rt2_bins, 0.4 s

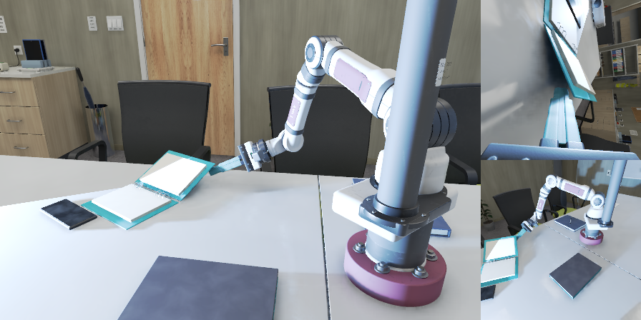R 540 67 41, 55 74 -40, 49 10 86, 0. Camera -272 532 436, 77 -53 -36, -57 -82 -1

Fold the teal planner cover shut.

0 125 153 171 128 128 128 255
